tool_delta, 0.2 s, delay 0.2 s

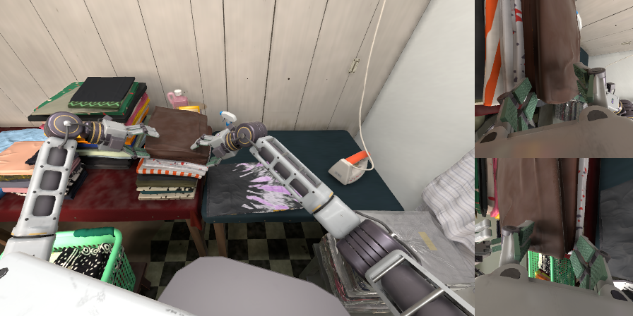R -124 488 524, -72 62 30, 57 78 -25, 78. L -320 442 529, 64 62 46, 50 -79 36, 78. Camera 1458, 0 70 71, 100 0 0

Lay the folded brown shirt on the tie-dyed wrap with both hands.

R500500500500500500471 L501499501500500500428
